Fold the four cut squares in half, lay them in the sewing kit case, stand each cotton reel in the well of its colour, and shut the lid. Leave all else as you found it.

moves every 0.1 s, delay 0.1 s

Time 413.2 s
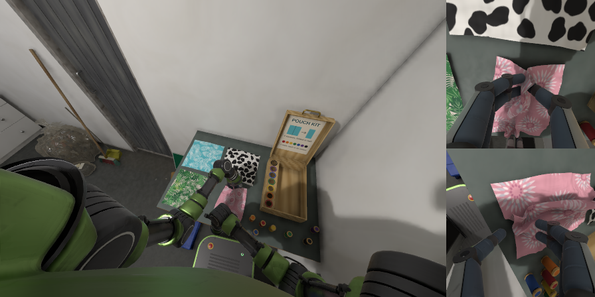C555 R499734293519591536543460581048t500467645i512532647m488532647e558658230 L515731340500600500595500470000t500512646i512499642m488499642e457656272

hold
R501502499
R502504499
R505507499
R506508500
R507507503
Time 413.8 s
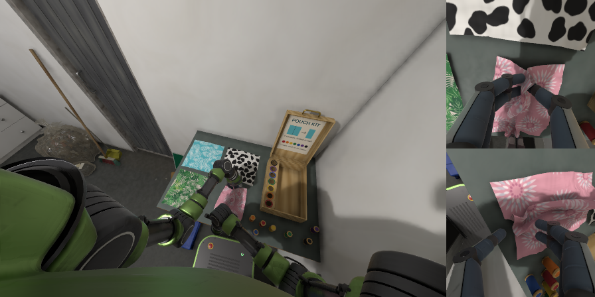C555 R499735293519592536543460581048t500467645i512532647m488532647e558658229 L515731340500600500595500470000t500512646i512499642m488499642e457656272

R506505506
R505503509
R505502511
R505502513
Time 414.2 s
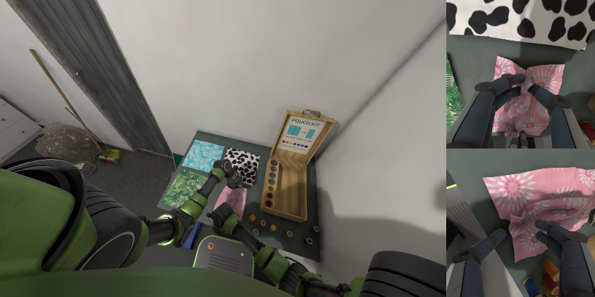C555 R501737295518592535543460581048t500467645i512532647m488532647e558658230 L515731340500600500595500470000t500512646i512499642m488499642e457656272

R504502514
R503502514
R502501513t500500501
R500501512
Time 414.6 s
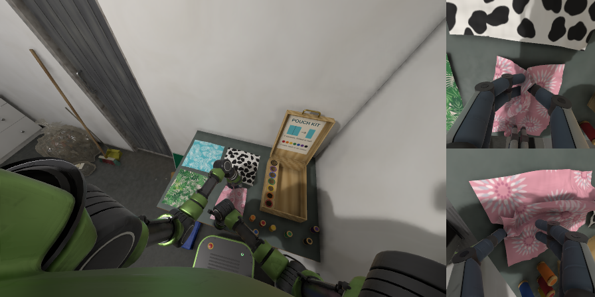C555 R503737299518592535543461581048t500467645i512532647m488532647e556658231 L515731340500600500595500470000t500512646i512499642m488499642e457656273

R498500509
hold
hold
hold
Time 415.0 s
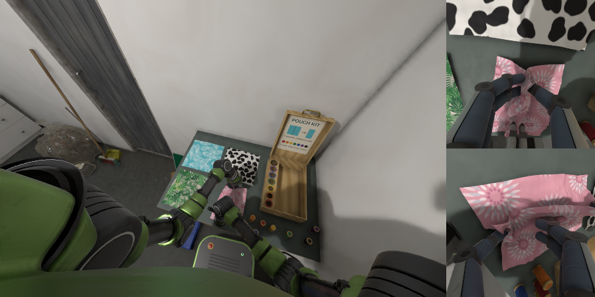C555 R502737302518592535543460581048t500467646i512532647m488532647e554658233 L515731340500600500595500470000t500512646i512499642m488499642e457656272

hold
Rt500509500i500491500m500491500
R499501498t500512500i500487500m500488500
R498501497t500513500i500487500m500488500
R498501496t500513500i500487500m500488500
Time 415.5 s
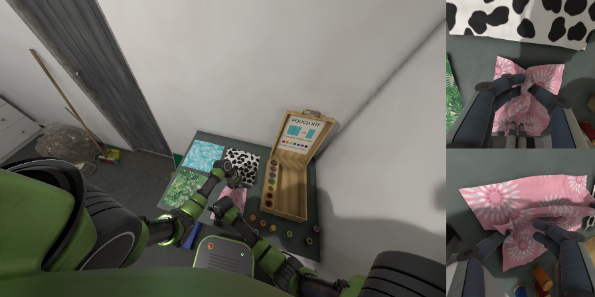C555 R502737302519592535543460581035t500474646i512526647m488526647e554658233 L515731340500600500595500470000t500512646i512499642m488499642e457656272

R498501496t500504499i500496499m500497499
R499501496t500514494i500489496m500489496
R499501496t500502499i500498499m500497499
R499501496t500511497i500491498m500492498
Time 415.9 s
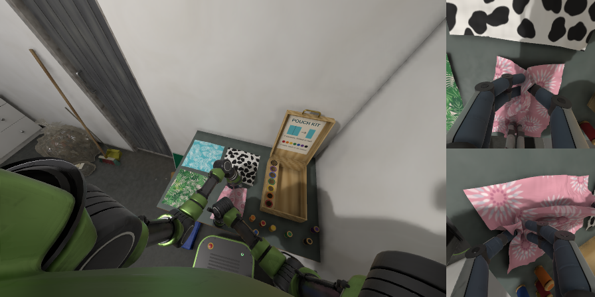C555 R502738301519591536543460581013t500485644i512514646m488516646e554658233 L515731340500600500595500470000t500512646i512499642m488499642e457656272

R498501496t500516492i500486494m500487495
R498501496t500522488i500482492m500483493
R498501496t500515492i500486494m500487495
R499501496t500510496i500491497m500491497
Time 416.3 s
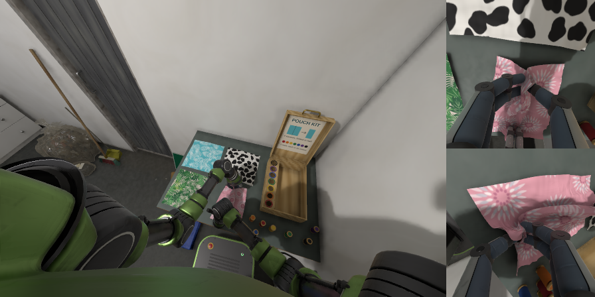C555 R501738300519591536543460581000t500495641i512507644m488508643e554658233 L515731340500600500595500470000t500512646i512499642m488499642e457656272

R499501496t500507497i500493498m500493498
R498502496t500506498i500494498m500495498
R498502496t500503499i500496499m500496499
R498501496t500501501i500498500m500498500
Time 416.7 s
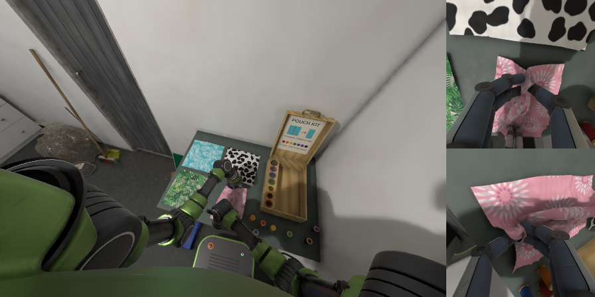C555 R501739299519592536543460581000t500495641i512507644m488508644e555658232 L515731340500600500595500470000t500512646i512499642m488499642e457656272

Rt500499501i500499500m500500501
Rt500498501i500500501
Rt500498501
R500500499t500498501i500501500m500501500
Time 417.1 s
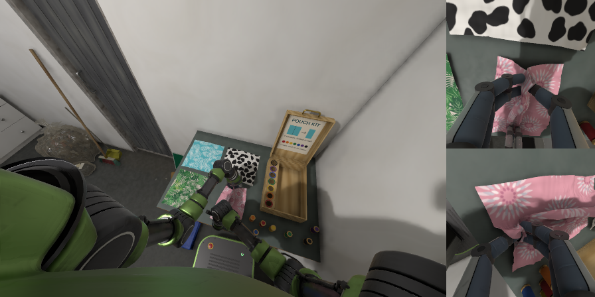C555 R500739298519592536543460581000t500493643i512508646m488509645e555658232 L515731340500600500595500470000t500512646i512499642m488499642e457656272

Rt500498502i500501500m500502501
hold
Rt500498501
hold
hold
hold
Rt500502500i500496498m500494498
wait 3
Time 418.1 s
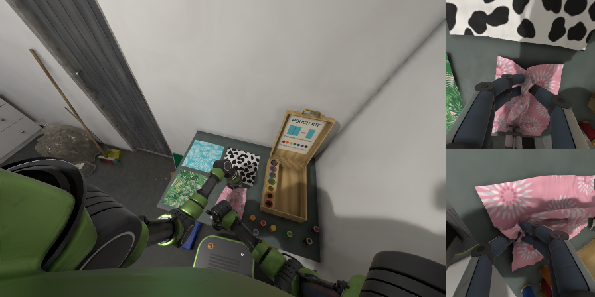C555 R500739298519592536543460581000t500491645i512506645m488507645e555658232 L515731340500600500595500470000t500512646i512499642m488499642e457656272

Ri500498500
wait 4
R500498499
R501496498
R501492498 L500498499
R502489497 L500497499
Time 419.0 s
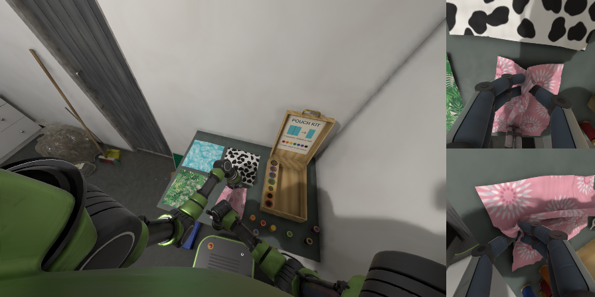C555 R500739298519592536543460581000t500491645i512506645m488506645e555658232 L515731340500600500595500470000t500512646i512499642m488499642e457656272

R502485497 L500496499
R502483497 L500495499
R502481497 L500494499
R502481497 L499492499
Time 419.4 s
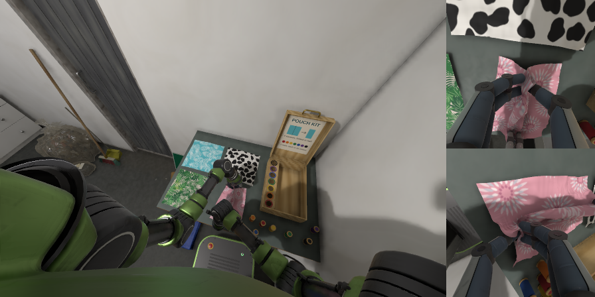C555 R501734297519592536543460581000t500491645i512506645m488506645e556658231 L515730340500600500595500470000t500512646i512499642m488499642e456656272

R502481497500501500500 L499491499
R501481497500502500500 L500490499
R501480498499503500500 L500489499
R501480498499504501500 L500488499
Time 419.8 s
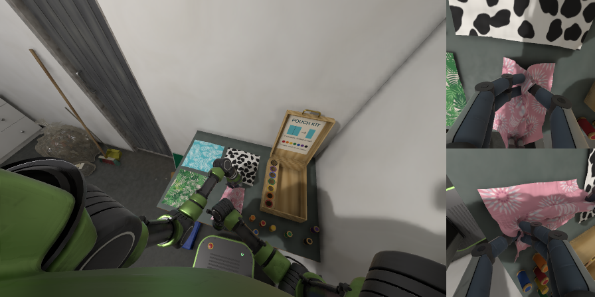C555 R501728297519592535543460581000t500491645i512506645m488506645e558658229 L515728340500600500595500470000t500512646i512499642m488499642e456657271

R501480498498505501500 L500486499
R501481498498506502500 L500485499
R501481498497507502500 L500483500
R501480499497508502500 L500482499
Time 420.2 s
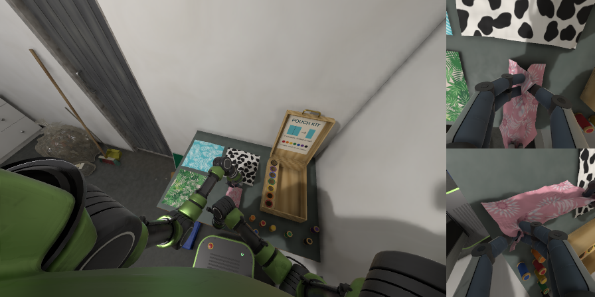C555 R502722296519592533548462579000t500491645i512505645m488506645e558658229 L515724340500600500595500470000t500512646i512499642m488499642e456657271

R501481499497508502500 L500481499
R500481499497509502500 L500480499
R500482499497509502500 L500480499
R500483498497509502500 L500480500
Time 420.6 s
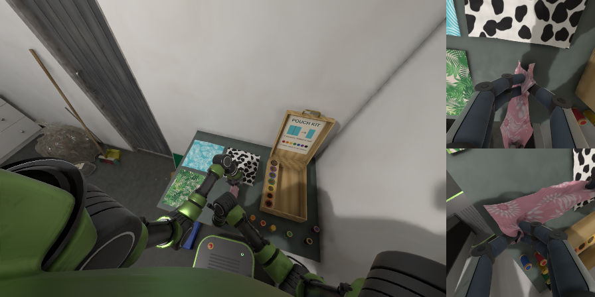C555 R502716296520594528555465576000t500491645i512505645m488506645e558658229 L515718340500600500595500470000t500512646i512499642m488499642e456657270

R500483499497509502500 L500481499
R500484499497509503500 L500481499
R500486500497509503500 L500482499
R500488500497508502500 L500484499
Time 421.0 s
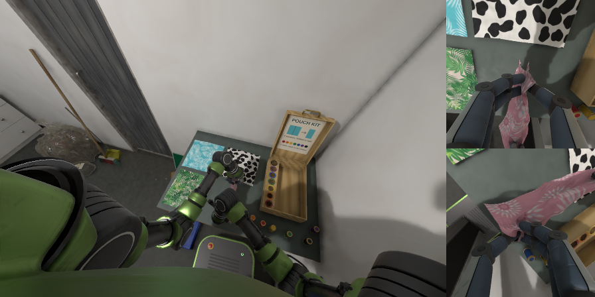C555 R502710296520595522565470570000t500491645i512505645m488506645e557658229 L515711340500600500595500470000t500512646i512499642m488499642e455657270

R500491499498506501500 L500487499
R500493499499504501500 L500491499
hold
hold
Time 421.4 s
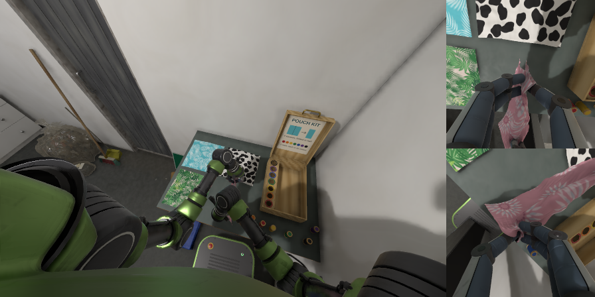C555 R502707296519596518571474566000t500491645i512505645m488506645e557658230 L515707340500600500595500470000t500512646i512499642m488499642e456657270

hold
hold
hold
hold
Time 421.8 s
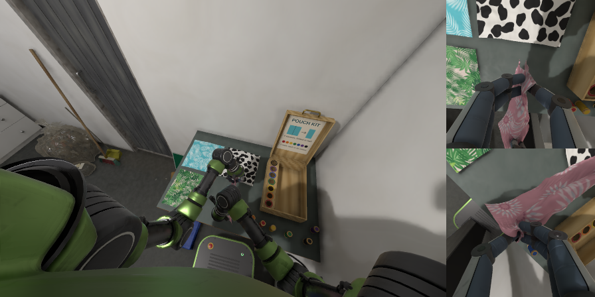C555 R502706296519597518571474565000t500491645i512505645m488506645e557658230 L515706340500600500595500470000t500512646i512499642m488499642e456657270

R500500500 L498499501500499500500
R499499502500501501500 L495499503500498500500
R496498505501501502500 L490498507500496500500
R494498508503501503500 L485497510500494500500
R492497511504500504500 L480497513500492500500
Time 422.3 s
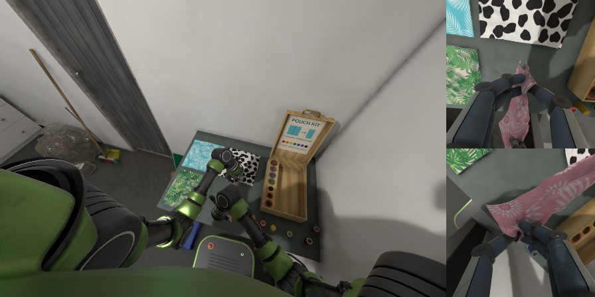C555 R502706297518597518572474565000t500491645i512505645m488506645e556658230 L514706341500600500596500471000t500512646i512499642m488499642e455657271

R491497513504500505500 L477497515500491500500
R490497514504500506500 L476497516500491500500
R490497514505501506500 L475497517501491501500
R490497514505501506500 L475496517501490501500
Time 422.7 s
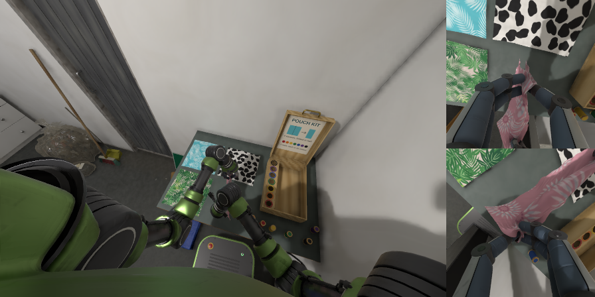C555 R499705301513597522573476564000t500491645i512505645m488506645e556658231 L507705346500600500598499481000t500512646i512499642m488499642e454657271

R491496514505501506500 L475496518501490501500
R491496514505500506500 L475496518500490500500
R491497514505500506500 L475497518500490500500
R490497514505500506500 L476497517500490500500
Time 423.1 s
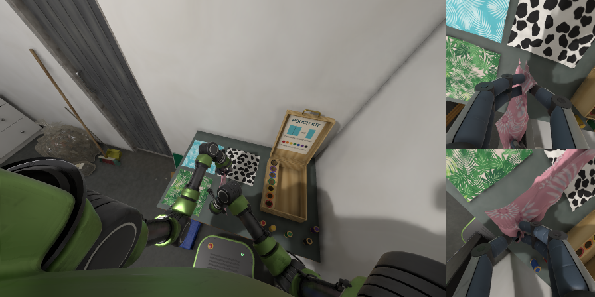C555 R496704306507596527575477562000t500491645i512505645m488506645e555658232 L498704352500600500600500492000t500512646i512499642m488499642e453657272

R490497515505501506500 L475497517500490500500
R491497514505501506500 L475496517500490500500
R491497514504501506500 L475497517500491501500
R491497513504500505500 L477497516501491501500
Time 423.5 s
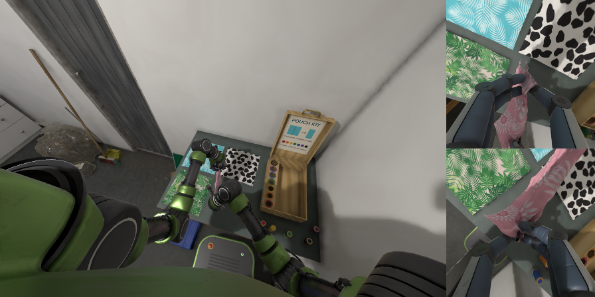C555 R492704311501595532577479560000t500491645i512505645m488506645e554658233 L490704358500600500600500503000t500512646i512499642m488499642e452656274

R492497512504500505500 L480497514501492501500
R494498508 L485497510501494500500
R496498505502500503500 L490497507500496500500
L495498503
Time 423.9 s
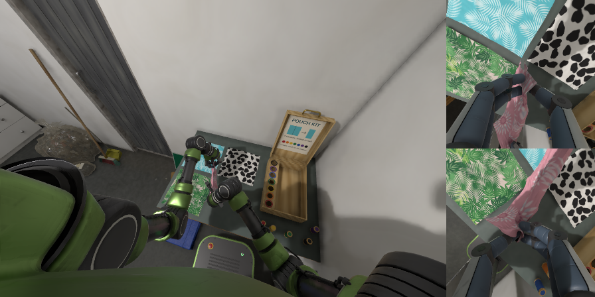C555 R489703316496593536579481559000t500491645i512505645m488506645e553658235 L483703363500600500599500513000t500512646i512499642m488498642e451656276

hold
hold
hold
hold
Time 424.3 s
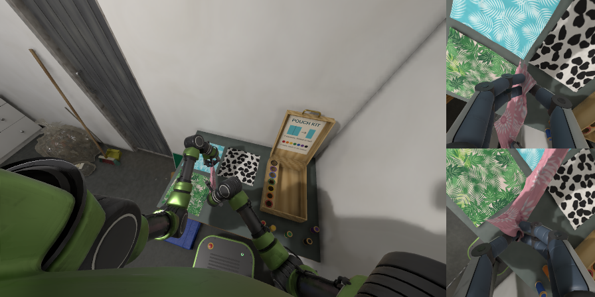C555 R489703317494593537579482559000t500491645i512506645m488506645e553658235 L482703364500600500599500514000t500512646i512499642m488498642e451656277

hold
R501500498
hold
hold
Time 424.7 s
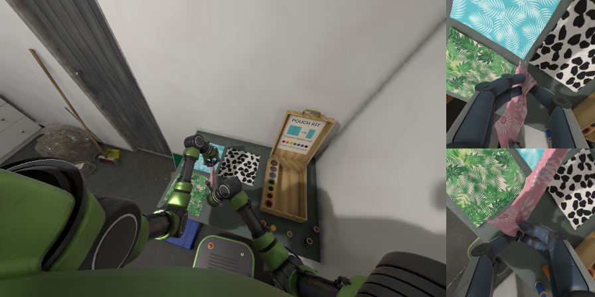C555 R489703317494593537579482559000t500491645i512506645m488506645e553658235 L482703364500600500599500514000t500512646i512499642m488498642e451656277

hold
hold
hold
hold
B503499493
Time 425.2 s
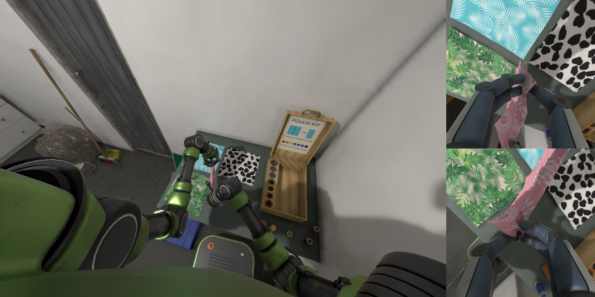C555 R489703316494593537579482559000t500491645i512506645m488506645e553658235 L482703364500600500599500514000t500512646i512499642m488498642e451656277

B508496479
B514493463
B519490450
B524487440
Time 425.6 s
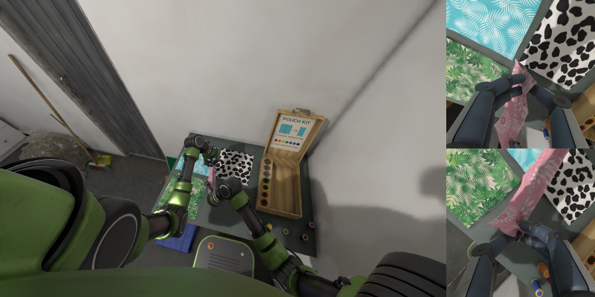C554 R490703317495593537579481559000t500491645i512506645m488506645e554658236 L483702365500600500599500514000t500512646i512499642m488498642e451656277

B526485432
B527485429
B526485430
B524486434
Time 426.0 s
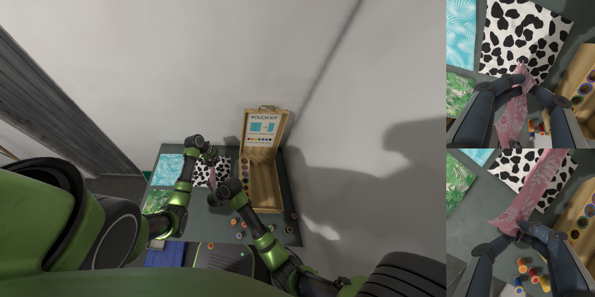C555 R489703316494593537579482559000t500491645i512506645m488506645e552658234 L482703364500600500599500514000t500512646i512499642m488498642e448656274

B521488442
B517491454
B512494469
B506497485
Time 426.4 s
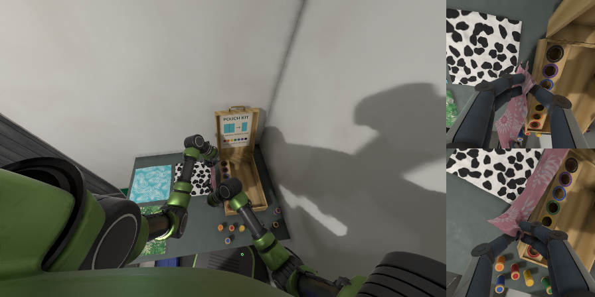C555 R489703316494593537579482559000t500491645i512506645m488506645e552658234 L481703364499600500599501514000t500512646i512499642m488498642e449656275

hold
hold
hold
hold
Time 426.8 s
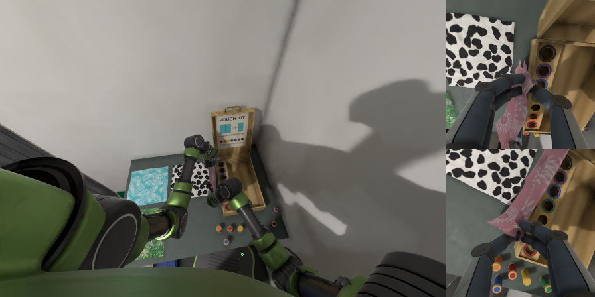C555 R489703316494593537579482559000t500491645i512506645m488506645e553658234 L482702364500600500599500514000t500512646i512499642m488498642e451656276

hold
hold
hold
hold
